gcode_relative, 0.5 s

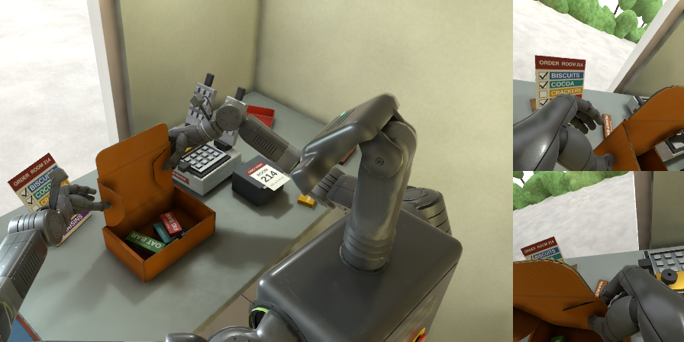R 632 -50 164, -13 77 -62, 98 1 -19, 2, tips 13 30 124, 20 45 124, 6 49 125, -13 54 121, -27 49 109. L 609 141 165, 5 -86 -51, -99 -13 11, 45, tips 14 -15 124, 21 -75 125, 3 -76 125, -13 -76 122, -28 -78 109. Base. Camera -142 413 870, 53 -57 -63, -68 -73 8

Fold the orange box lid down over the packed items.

T1 G91 G1 X0.0 Y0.0 Z0.0 A0.0 B0.0 C0.0 S0.0
T2 G91 G1 X7.4 Y-14.4 Z-0.6 A-1.8 B0.9 C-10.7 S40.9
T2 M100 (thumb) 0.2 -2.9 0.6
